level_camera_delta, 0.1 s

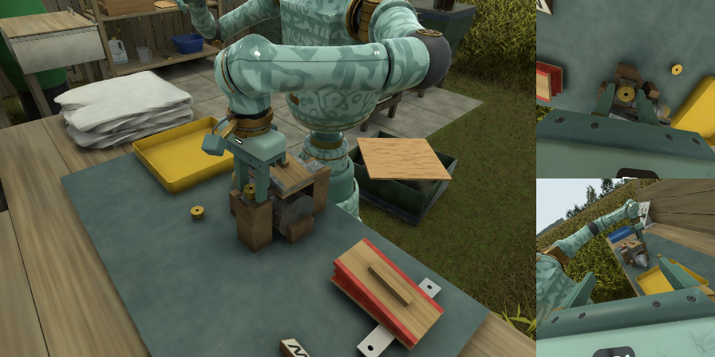R -164 161 975, 39 21 -90, -92 13 -37, 110. L -29 364 448, -1 100 0, -70 -1 72, 37. Base. Camera 1397, 0 61 79, 100 0 0

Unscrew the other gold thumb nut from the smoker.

R500500500 L500500500499559501500 B500500500
